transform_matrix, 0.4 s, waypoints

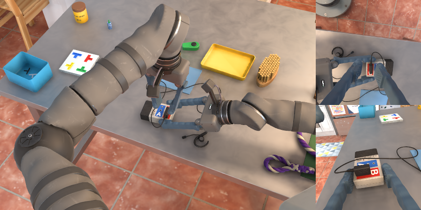R 629 32 28, 57 72 -41, 79 -61 3, 54. L 577 57 146, 3 4 -100, 71 70 5, 26. Camera -1 226 896, 60 -16 -78, -32 -95 -6
right matrix: 0.225 0.792 0.568 0.629 0.339 -0.610 0.716 0.032 0.914 0.032 -0.405 0.028; gripper: 0.054
left matrix: -0.702 0.711 0.035 0.577 0.712 0.701 0.042 0.057 0.005 0.054 -0.999 0.146; gripper: 0.026

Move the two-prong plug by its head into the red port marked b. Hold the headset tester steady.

right matrix: 0.255 0.775 0.578 0.630 0.319 -0.631 0.707 0.032 0.913 0.004 -0.408 0.022; gripper: 0.044
left matrix: -0.620 0.773 0.135 0.551 0.781 0.625 0.005 0.066 -0.080 0.108 -0.991 0.154
